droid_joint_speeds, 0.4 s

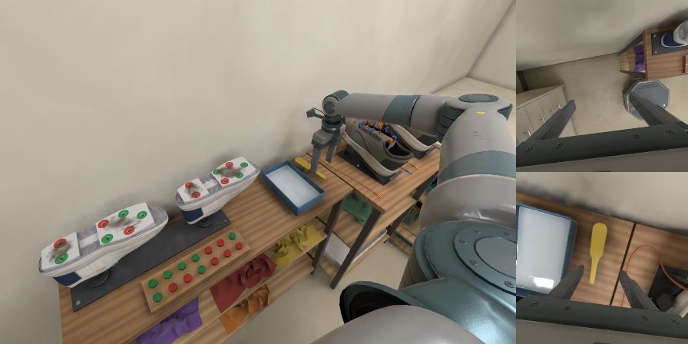R joints 76 73 -93 80 88 -74 1, 549 -629 47, 0 0 -100, 12 -99 0, 85. L joints 137 86 -120 115 100 -103 29, 427 532 296, 0 0 -100, 0 -100 0, 128. Torso joints 732. Base. Head -33 44. Camera 123 -46 653, 60 -40 -69, -55 -83 0

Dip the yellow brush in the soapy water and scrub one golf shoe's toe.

[-0.04, -0.31, 0.05, -0.36, 0.02, 0.00, -0.01, 0.33, 0.00, 0.00, 0.00, 0.00, 0.00, 0.00, 0.00, 0.00, 0.000, 0.000, 0.000, 0.000, 0.00, 0.00]
